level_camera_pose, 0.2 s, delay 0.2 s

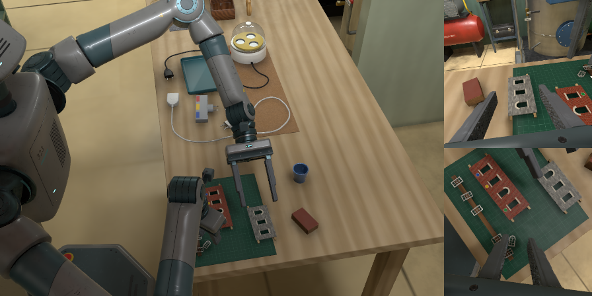R -63 1100 735, 15 97 21, 83 0 -56, 36. L 73 1105 852, 18 50 -85, -98 0 -20, 79. Camera 1155, -2 72 69, 100 3 0
R484775434515597521583500444036 L518776463518550415402500480079

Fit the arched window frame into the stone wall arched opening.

R484777434 L518778462518550415402500479079
